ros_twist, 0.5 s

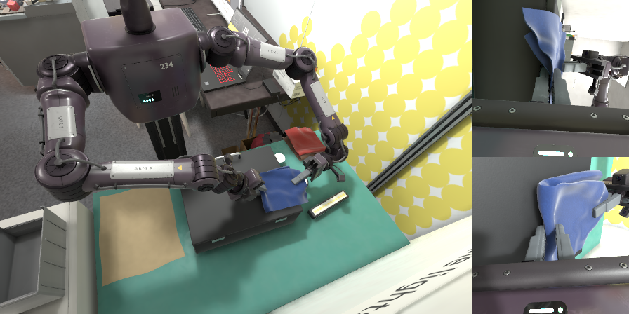R 472 205 145, 6 66 -75, 6 74 67, 14. L 490 342 130, 14 -98 -16, 2 -15 99, 4. Base. Camera 743 -65 848, -50 30 -82, 44 90 6

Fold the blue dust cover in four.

right_twist: {linear: {x: 0.001, y: -0.078, z: 0.064}, angular: {x: 0.02, y: 0.15, z: -0.16}}
right_gripper: {position: 0.024}
left_twist: {linear: {x: 0.000, y: 0.000, z: 0.007}, angular: {x: 0.15, y: -0.02, z: -0.01}}
left_gripper: {position: 0.000}
cmd_vel: {linear: {x: 0.000, y: 0.000}, angular: {z: 0.000}}
